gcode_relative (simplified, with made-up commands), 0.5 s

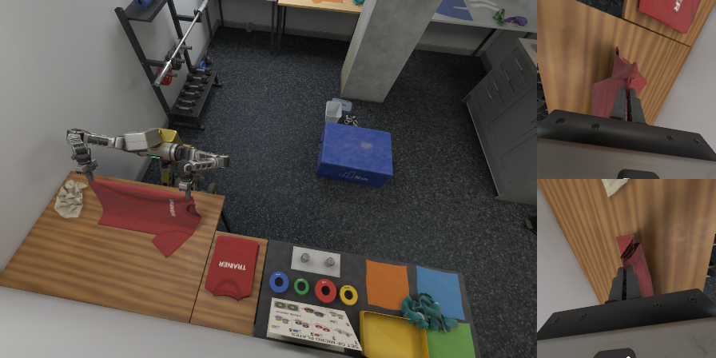R 393 -254 1088, 49 0 -87, -87 0 -49, 3. L 396 366 1088, 49 0 -87, 87 0 49, 4. Base. Camera 893 904 2361, -48 -6 -87, -17 99 2

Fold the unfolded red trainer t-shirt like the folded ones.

T1 G91 G1 X-64.4 Y-20.8 Z21.9 A-0.2 B-10.5 C-0.1 S2.7
T2 G91 G1 X-64.6 Y-21.5 Z21.1 A-0.2 B-10.6 C0.1 S6.4
